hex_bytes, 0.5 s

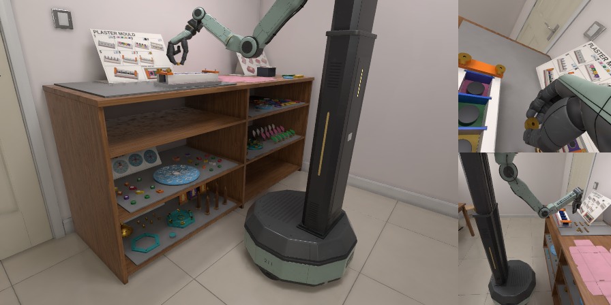R -274 41 1512, -1 100 0, -97 -1 -23, 19, tips 19 37 149, 31 74 150, 8 75 150, -14 51 68. Base. Camera 1045, 1 35 94, 100 -2 0

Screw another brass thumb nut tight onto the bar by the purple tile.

7962DE783800800800F80800800800800800800800800800800800800800800800
